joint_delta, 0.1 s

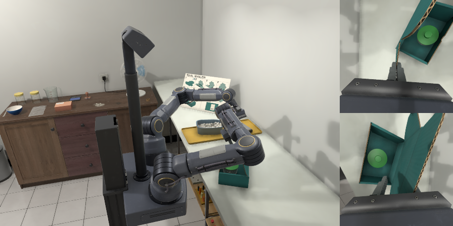R joints 14 64 78 104 -93 92 -3, 481 -18 202, 41 -3 -91, 91 -8 41, 51. L joints 40 66 83 86 -75 76 -55, 575 152 180, 22 -33 -92, -96 8 -26, 2. Torso joints 583. Base. Camera -97 -1046 935, 19 88 -43, 97 -23 -4

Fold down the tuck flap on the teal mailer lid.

R510530472488483476484499 L492497499491503506508498 T499 B500500500
